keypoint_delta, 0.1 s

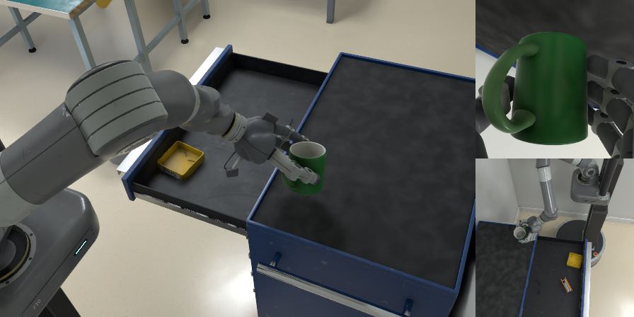R 73 853 761, 77 64 -4, -19 29 94, 70, tips 0 -51 176, 30 40 178, 0 42 178, -30 38 178. Camera 1062, -6 73 68, 100 9 0

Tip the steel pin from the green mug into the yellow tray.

R474490523497507516480519473t500532494i500482497m500482497r500483497
